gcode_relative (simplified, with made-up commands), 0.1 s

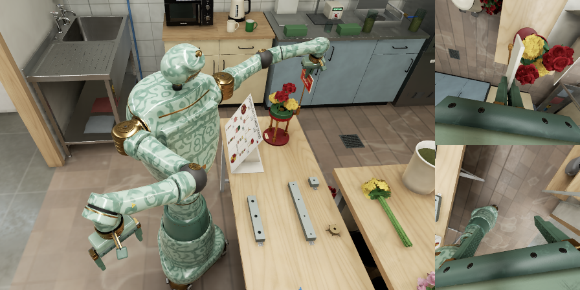R 332 -485 1313, 0 0 -100, 0 -100 0, 110. L 151 810 1256, -19 15 -97, -64 -77 0, 4. Base. Camera 790 -587 2118, -49 52 -70, 72 70 2

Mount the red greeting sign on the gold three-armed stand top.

T2 G91 G1 X0.0 Y0.0 Z0.0 A0.0 B0.0 C0.0 S19.2
